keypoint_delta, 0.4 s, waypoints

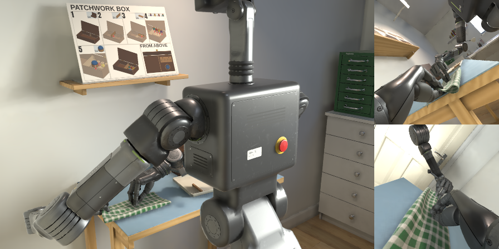R -199 588 1108, -38 88 -28, -71 -47 -52, 0, tips 16 45 123, 25 50 125, 7 50 125, -10 43 56, -22 42 51. L -295 581 1045, 59 62 51, -48 78 -40, 0, tips 15 -40 125, 24 -50 126, 8 -51 126, -10 -40 64, -21 -39 57. Base. Camera 604, 0 26 97, 100 2 0

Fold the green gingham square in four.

R500501500503502502497497497t501514494i497491496m498492496r500499500l500500500 L515464511480522485483526487t502479492i496510496m498511494r500500495l501500497 B500500500
